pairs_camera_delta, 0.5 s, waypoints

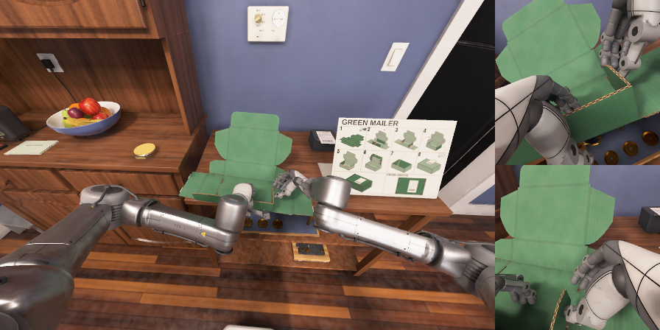R 112 93 662, -60 51 62, 19 -67 72, 33, tips 14 25 134, 24 75 136, 6 75 135, -11 75 131. L 11 148 671, 15 58 80, -4 81 -58, 62, tips 12 -12 134, 25 -90 136, 7 -89 135, -11 -90 131. Base. Camera 1366, 0 -75 -66

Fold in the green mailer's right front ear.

R: position x=+32 y=+9 z=-11 rotation rx=-1.2 ry=+0.2 rz=+0.2 grip=-2 thumb thumb_x=+1 thumb_y=+2 thumb_z=+0 index index_x=+1 index_y=-1 index_z=+0 middle middle_x=+0 middle_y=-1 middle_z=+0 ring ring_x=+0 ring_y=+1 ring_z=+0 | L: position x=+2 y=+13 z=+12 rotation rx=-3.6 ry=+0.7 rz=+0.8 grip=+5 thumb thumb_x=+0 thumb_y=+0 thumb_z=+0 index index_x=+0 index_y=+0 index_z=+0 middle middle_x=+1 middle_y=-10 middle_z=+5 ring ring_x=+0 ring_y=+1 ring_z=+0 | base forward=+0 left=+0 turn_left=+0.0
